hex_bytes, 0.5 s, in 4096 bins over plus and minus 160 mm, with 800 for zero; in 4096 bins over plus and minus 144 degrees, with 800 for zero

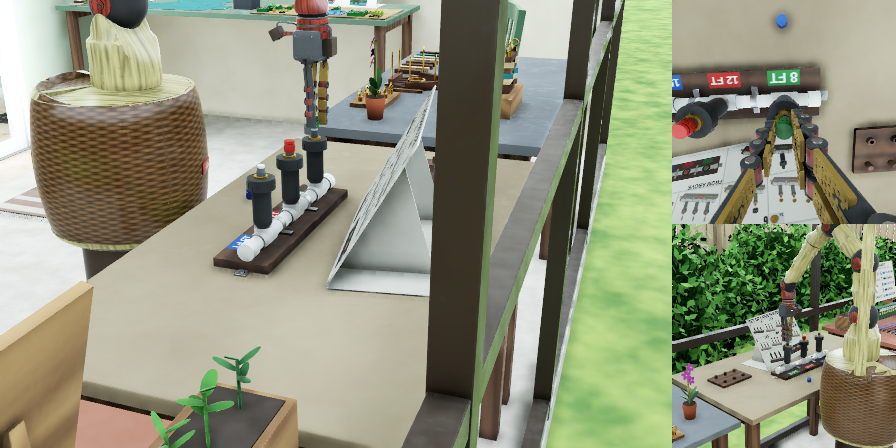R -49 432 1622, 0 100 0, 35 0 94, 18. Base. Camera 633, 0 38 92, 100 1 0

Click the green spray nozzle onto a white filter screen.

8097FE831800800800EBF800800800
